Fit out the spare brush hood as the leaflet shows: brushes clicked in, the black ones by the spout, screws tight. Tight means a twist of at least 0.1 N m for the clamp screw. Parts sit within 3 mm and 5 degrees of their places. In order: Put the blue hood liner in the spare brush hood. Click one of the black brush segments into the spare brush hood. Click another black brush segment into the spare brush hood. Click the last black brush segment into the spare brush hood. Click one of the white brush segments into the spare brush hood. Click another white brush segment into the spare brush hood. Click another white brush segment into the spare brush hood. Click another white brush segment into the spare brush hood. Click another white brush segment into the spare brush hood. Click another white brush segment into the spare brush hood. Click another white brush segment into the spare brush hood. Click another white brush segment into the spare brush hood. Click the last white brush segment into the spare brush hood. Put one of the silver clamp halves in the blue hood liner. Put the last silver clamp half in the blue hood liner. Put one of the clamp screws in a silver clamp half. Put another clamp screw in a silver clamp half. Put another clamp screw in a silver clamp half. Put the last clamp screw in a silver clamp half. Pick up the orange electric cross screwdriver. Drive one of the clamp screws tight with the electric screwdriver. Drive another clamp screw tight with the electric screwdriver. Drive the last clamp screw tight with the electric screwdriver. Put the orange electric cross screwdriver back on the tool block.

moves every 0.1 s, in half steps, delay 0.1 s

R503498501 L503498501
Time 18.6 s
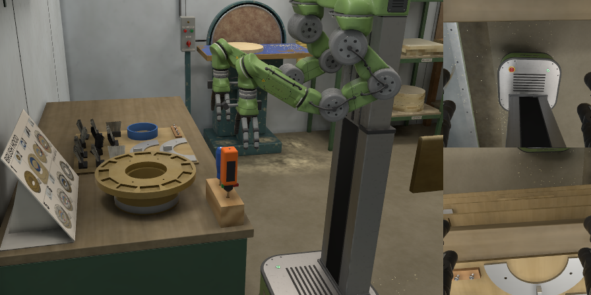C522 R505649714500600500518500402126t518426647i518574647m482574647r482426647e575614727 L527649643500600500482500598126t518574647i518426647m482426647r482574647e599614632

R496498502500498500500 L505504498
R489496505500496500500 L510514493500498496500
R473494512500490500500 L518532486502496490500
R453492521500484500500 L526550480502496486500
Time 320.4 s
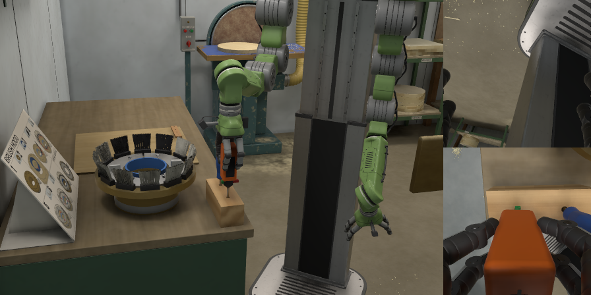C522 R511639567501600499474501597035t519476646i518527646m482525646r482475646e536592638 L642735630523585548403523506126t518574647i518426647m482426647r482574647e644624648

R501438502
R500438500
R496436500
R487432499
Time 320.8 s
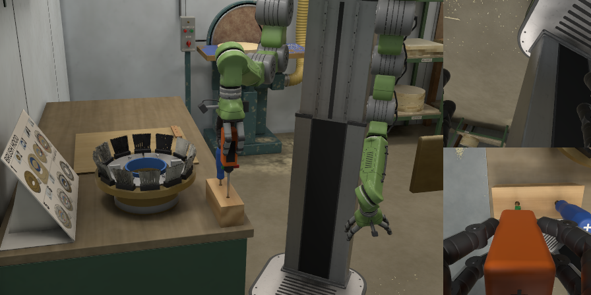C522 R511626567501600499474501597035t519476646i518527646m482525646r482475646e536585637 L642735630523585548403523506126t518574647i518426647m482426647r482574647e644624648

R472426495
R455420492502500499500
R433418488
R419420486
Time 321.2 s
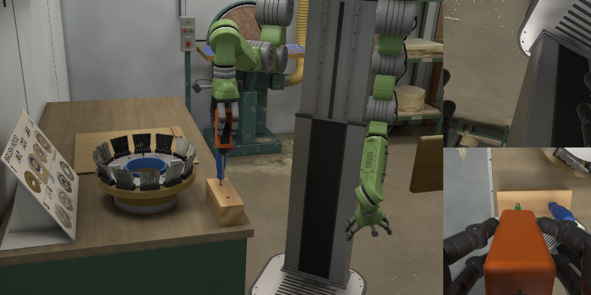C522 R505611565501600500474501597035t519476646i518527646m482525646r482475646e532573633 L642735630523585548403523506126t518574647i518426647m482426647r482574647e644624648

R421434485
R432448489501498502500
R451466493
R472478497
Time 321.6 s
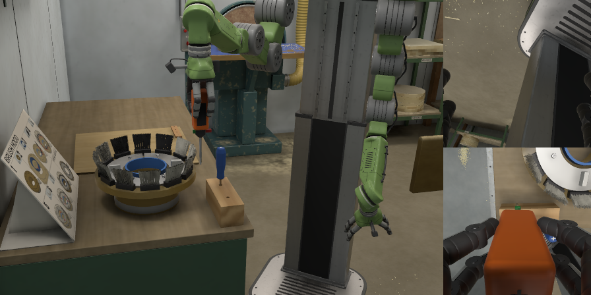C522 R488598562501600501473499596035t519476646i518527646m482525646r482475646e523559626 L642735630523585548403523506126t518574647i518426647m482426647r482574647e644624648

R489490500
hold
hold
R503496501
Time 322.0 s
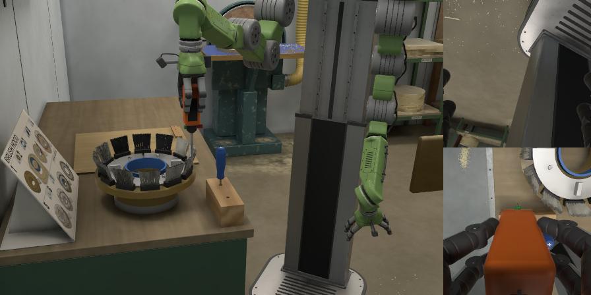C522 R484596561501600501473499596035t519476646i518527646m482525646r482475646e520556625 L642735630523585548403523506126t518574647i518426647m482426647r482574647e644624649

B500500499
B499499491
B497498475
B495496458
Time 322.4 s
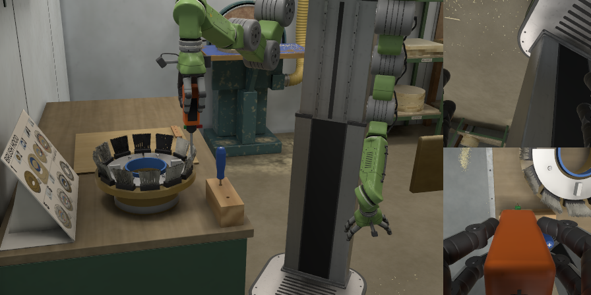C522 R483596562501600501474499597035t519476646i518527646m482525646r482475646e520557626 L642735630523585548403523507126t518574647i518426647m482426647r482574647e644624648

B493495444
B492494436
R499496507499500498500 B491494433
R502496504 B492494436
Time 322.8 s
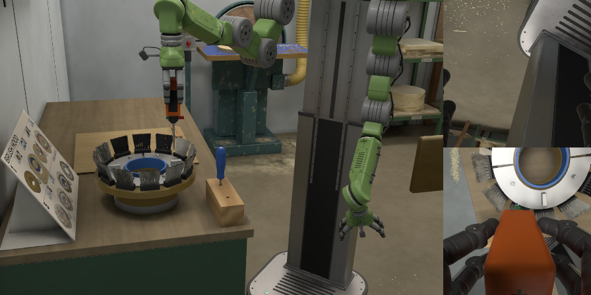C522 R467595585501600501489499599035t519476646i518527646m482525646r482475646e513557642 L634735628530585544405523521126t518574647i518426647m482426647r482574647e639624646

B493494443
Rt499532485r501543477 B495496456
B497498473
hold
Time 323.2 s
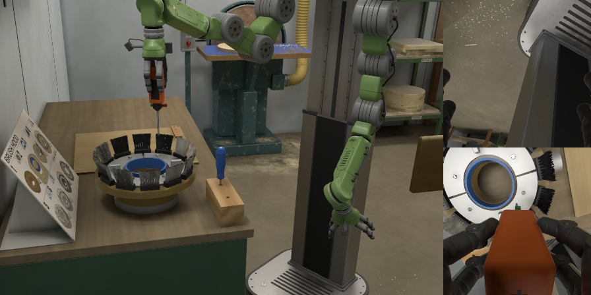C522 R453595614502600500506500600035t519476646i518527646m482525646r482475646e508556662 L625735628538585538410523537126t518574647i518426647m482426647r482574647e633624644

hold
hold
hold
hold
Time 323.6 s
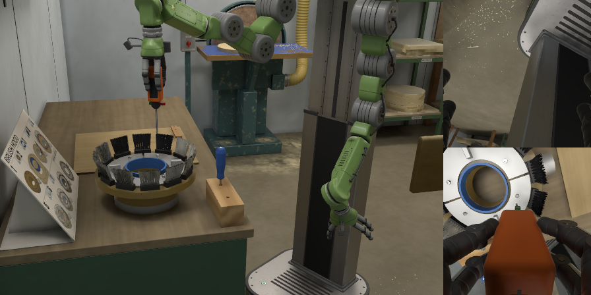C522 R453595616501600500508500600035t518476646i518527646m482525646r482475646e508556663 L625735627538585537411523539126t518574647i518426647m482426647r482574647e633624644

hold
R502502505
R503512503
R503526501
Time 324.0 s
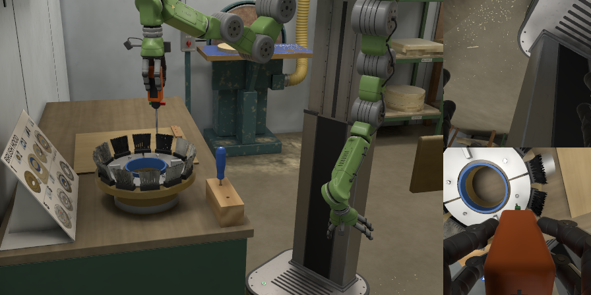C522 R453596616501600500508500600035t518476646i518527646m482525646r482475646e508557664 L625735627538585537411523539126t518574647i518426647m482426647r482574647e633624644

R503536503
R502540504
R502540505
R502530505
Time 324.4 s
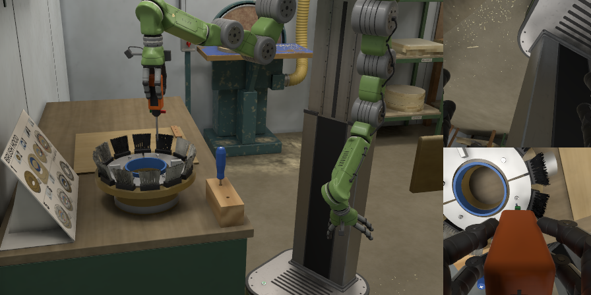C522 R453603616501600500508500600035t518476646i518527646m482525646r482475646e509563664 L625735627538585537411523539126t518574647i518426647m482426647r482574647e633624644

R504518505
R503506503
hold
hold
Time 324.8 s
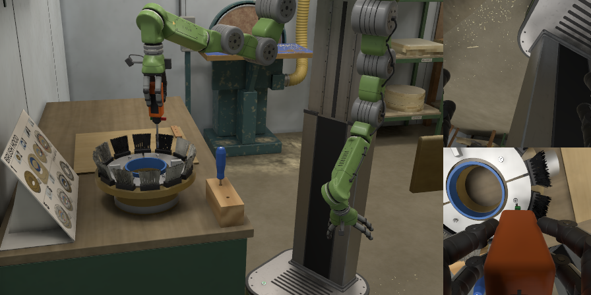C522 R453609617501600500508500600035t518476646i518527646m482525646r482475646e509567665 L625735627538585537411523539126t518574647i518426647m482426647r482574647e633624644

R502504499498500501500
R501514497
R502520499
R502520499499500503500
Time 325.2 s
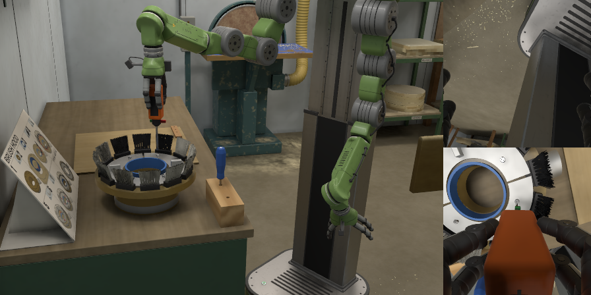C522 R453611616501600500508500600035t518476646i518527646m482525646r482475646e509569665 L625735627538585537411523539126t518574647i518426647m482426647r482574647e633624644

R502518499
R503516501
R503516503
R503520503
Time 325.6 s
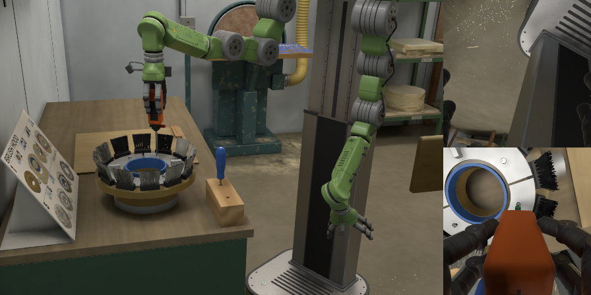C522 R452614616500600499508501600035t518476646i518527646m482525646r482475646e509572665 L625735627538585537411523539126t518574647i518426647m482426647r482574647e633624644

R503522501
R501524502
hold
hold
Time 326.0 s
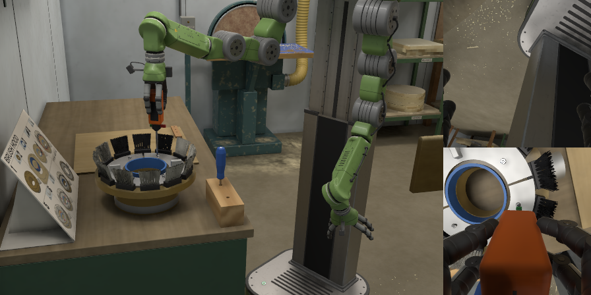C522 R453615616499600499508501600035t518476646i518527646m482525645r482475645e509573664 L625735627538585537411523539126t518574647i518426647m482426647r482574647e633624643

hold
hold
hold
hold
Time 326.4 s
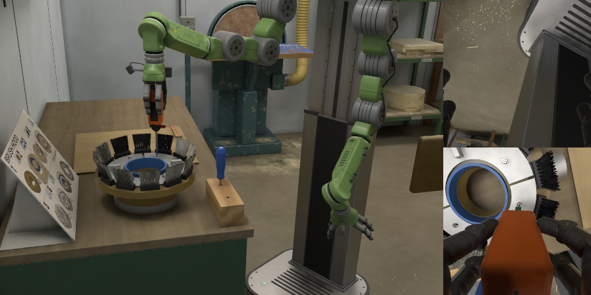C522 R452615616499600498507502600035t518476646i518527646m482525645r482475645e509573664 L625735627538585537411523539126t518574647i518426647m482426647r482574647e633624643

R503522503
hold
hold
R500522504
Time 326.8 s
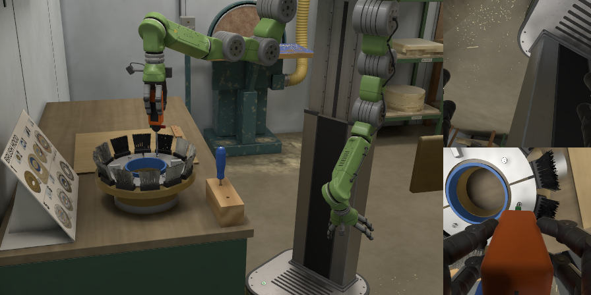C522 R452615616499600498507502600035t518476646i518527645m482525645r482474646e509573664 L625735627538585537411523539126t518574647i518426647m482426647r482574647e633624643

hold
hold
hold
R502522504
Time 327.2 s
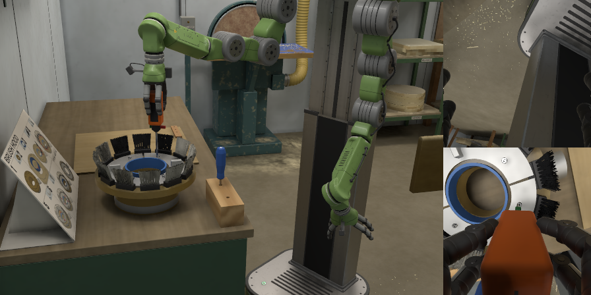C522 R452615616499600498507502600035t518476646i518526645m482525645r482474645e509573664 L625735627538585537411523539126t518574647i518426647m482426647r482574647e633624643

hold
hold
hold
hold
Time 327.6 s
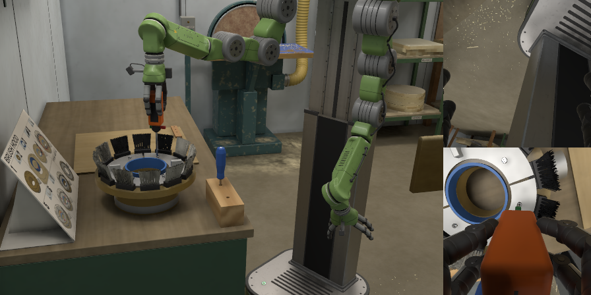C522 R452616616499600498507502600035t518476646i518526645m482525645r482474646e509573664 L625735627538585537411523539126t518574647i518426647m482426647r482574647e633624643

hold
hold
R500520504
hold
